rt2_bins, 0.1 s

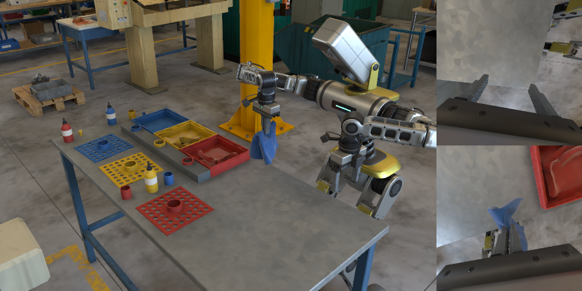R 373 -152 211, -1 0 -100, 0 -100 0, 4. L 375 249 181, 0 0 -100, -100 0 0, 86. Base. Camera 1283 928 904, -47 -74 -47, -83 55 -4

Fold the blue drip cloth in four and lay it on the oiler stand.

0 128 128 128 128 128 128 240 128 128 128 128 128 128 57 128 128 120
